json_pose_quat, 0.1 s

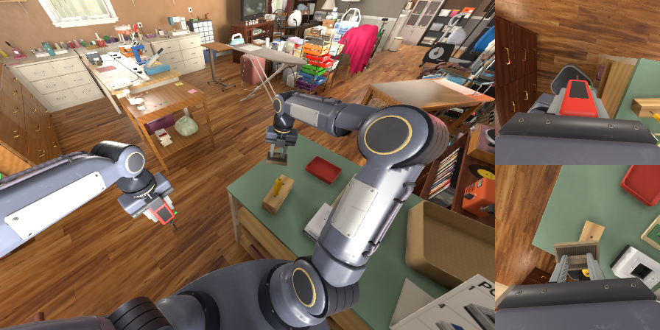R 494 -256 260, 0 1 -100, -42 -91 0, 35. L 333 175 274, 0 0 -100, 57 -82 0, 42. Base. Camera 49 -19 735, 65 -16 -74, -24 -97 0
{"right": {"position": [0.494, -0.256, 0.260], "rotation": [0.003, -0.976, 0.217, 0.000], "gripper": 0.035}, "left": {"position": [0.333, 0.175, 0.274], "rotation": [0.001, 0.954, 0.301, -0.002], "gripper": 0.042}, "base": [0.000, 0.000, 0.000]}

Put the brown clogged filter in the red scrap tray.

{"right": {"position": [0.500, -0.306, 0.242], "rotation": [0.002, -0.966, 0.260, 0.001], "gripper": 0.024}, "left": {"position": [0.333, 0.175, 0.275], "rotation": [0.000, 0.954, 0.301, -0.001], "gripper": 0.028}}
